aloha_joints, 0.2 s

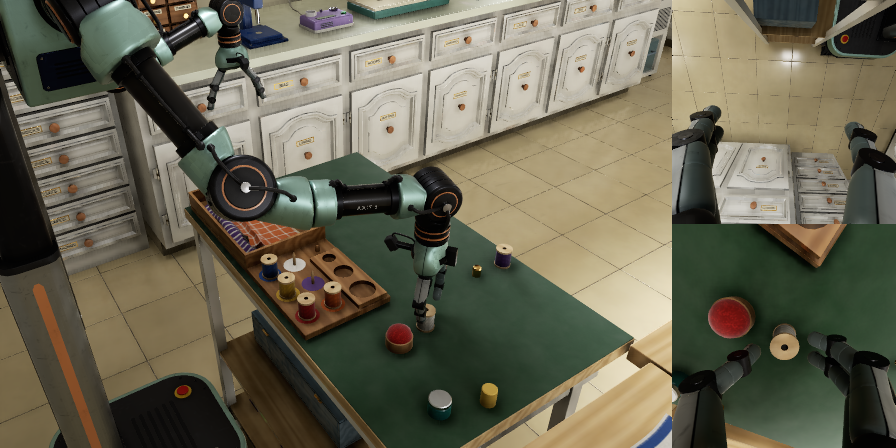R joints 18 33 62 32 -84 -50, 479 -510 59, 0 0 -100, 82 58 0, 50, tips 0 -34 146, 12 33 147, -12 33 147. L joints 18 17 91 17 -109 0, 505 337 162, 0 0 -100, -100 0 0, 126, tips 0 75 145, 12 -74 147, -12 -74 146. Torso joints 872. Base. Camera -117 -1169 827, 44 71 -56, 84 -54 -2
[0.321, 0.293, 1.593, 0.291, -1.909, 0.006, 1.00, 0.000, 0.075, 0.145, 0.012, -0.074, 0.147, -0.012, -0.074, 0.146, 0.310, 0.581, 1.075, 0.558, -1.459, -0.881, 0.39, 0.000, -0.034, 0.146, 0.012, 0.033, 0.147, -0.012, 0.033, 0.147, 0.872, 0.000, 0.000, 0.000]

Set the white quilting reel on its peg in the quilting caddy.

[0.321, 0.293, 1.592, 0.290, -1.909, 0.006, 1.00, 0.000, 0.075, 0.145, 0.012, -0.074, 0.147, -0.012, -0.074, 0.146, 0.325, 0.560, 1.015, 0.537, -1.415, -0.902, 0.40, 0.000, -0.034, 0.146, 0.012, 0.033, 0.147, -0.012, 0.033, 0.147, 0.872, 0.000, 0.000, 0.000]
